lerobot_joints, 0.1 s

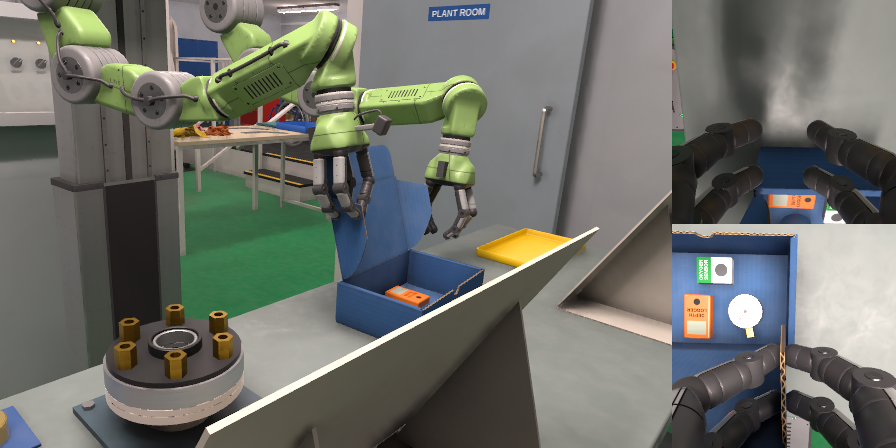R joints -17 21 46 49 129 131 -126, 633 -45 1067, 21 1 -98, 7 -100 1, 0, tips 19 -7 145, 18 7 145, -18 7 145, -18 -7 145. L joints 8 36 28 34 146 122 -47, 653 241 984, 0 -14 -99, 100 3 0, 30, tips 18 23 146, 18 -23 147, -18 -22 146, -18 22 146. Torso joints 819. Base. Camera 1106 -683 1269, -59 76 -27, 78 62 5
{"right_j1.pos": -16.8, "right_j2.pos": 20.7, "right_j3.pos": 46.1, "right_j4.pos": 48.9, "right_j5.pos": 129.1, "right_j6.pos": 130.9, "right_j7.pos": -126.2, "right_grip.pos": 0, "right_thumb_x.pos": 18.7, "right_thumb_y.pos": -7.3, "right_thumb_z.pos": 145.0, "right_index_x.pos": 18.4, "right_index_y.pos": 6.7, "right_index_z.pos": 144.9, "right_middle_x.pos": -18.4, "right_middle_y.pos": 7.0, "right_middle_z.pos": 144.8, "right_ring_x.pos": -18.4, "right_ring_y.pos": -7.2, "right_ring_z.pos": 145.3, "left_j1.pos": 7.9, "left_j2.pos": 36.1, "left_j3.pos": 28.0, "left_j4.pos": 33.9, "left_j5.pos": 146.0, "left_j6.pos": 122.3, "left_j7.pos": -47.1, "left_grip.pos": 24, "left_thumb_x.pos": 18.4, "left_thumb_y.pos": 22.9, "left_thumb_z.pos": 146.3, "left_index_x.pos": 18.4, "left_index_y.pos": -23.0, "left_index_z.pos": 146.9, "left_middle_x.pos": -18.4, "left_middle_y.pos": -22.5, "left_middle_z.pos": 146.2, "left_ring_x.pos": -18.4, "left_ring_y.pos": 22.3, "left_ring_z.pos": 146.3, "t1.pos": 819.0, "forward.pos": 0.0, "left.pos": 0.0, "turn_left.pos": 0.0}

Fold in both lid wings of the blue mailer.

{"right_j1.pos": -16.8, "right_j2.pos": 21.0, "right_j3.pos": 46.0, "right_j4.pos": 48.6, "right_j5.pos": 129.1, "right_j6.pos": 131.0, "right_j7.pos": -126.3, "right_grip.pos": 0, "right_thumb_x.pos": 18.7, "right_thumb_y.pos": -0.2, "right_thumb_z.pos": 141.8, "right_index_x.pos": 18.4, "right_index_y.pos": -5.3, "right_index_z.pos": 139.9, "right_middle_x.pos": -18.4, "right_middle_y.pos": -4.7, "right_middle_z.pos": 139.0, "right_ring_x.pos": -18.4, "right_ring_y.pos": 6.8, "right_ring_z.pos": 138.3, "left_j1.pos": 7.7, "left_j2.pos": 36.0, "left_j3.pos": 28.0, "left_j4.pos": 34.1, "left_j5.pos": 146.1, "left_j6.pos": 122.1, "left_j7.pos": -46.8, "left_grip.pos": 24, "left_thumb_x.pos": 18.4, "left_thumb_y.pos": 22.1, "left_thumb_z.pos": 146.4, "left_index_x.pos": 18.4, "left_index_y.pos": -23.3, "left_index_z.pos": 146.8, "left_middle_x.pos": -18.4, "left_middle_y.pos": -22.1, "left_middle_z.pos": 146.3, "left_ring_x.pos": -18.4, "left_ring_y.pos": 22.4, "left_ring_z.pos": 146.4, "t1.pos": 819.0, "forward.pos": 0.1, "left.pos": 0.2, "turn_left.pos": 0.0}
